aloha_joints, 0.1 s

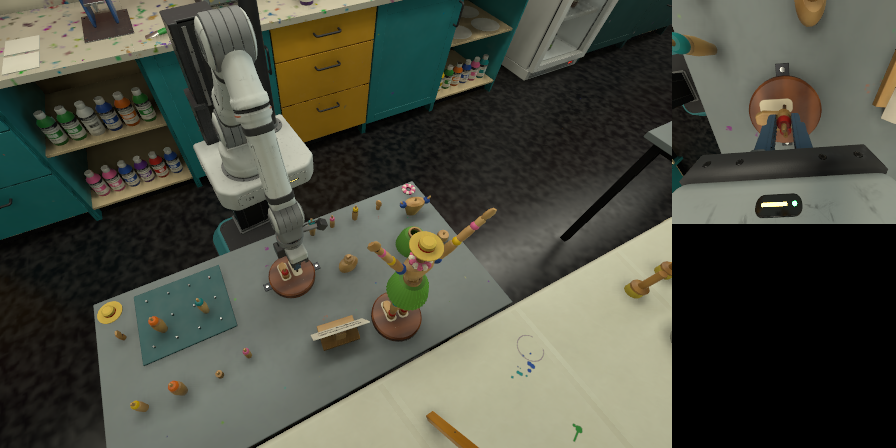R joints 4 26 128 0 27 90, 463 -25 801, -1 0 -100, 100 -6 -1, 21. Torso joints 425. Base. Camera 924 -171 1662, -49 30 -82, 51 86 1
[0.062, 0.448, 2.232, 0.003, 0.471, 1.563, 0.19, 0.425, 0.000, 0.000, 0.000]

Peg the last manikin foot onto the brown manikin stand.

[0.058, 0.463, 2.235, 0.005, 0.453, 1.587, 0.00, 0.425, 0.000, 0.000, 0.000]
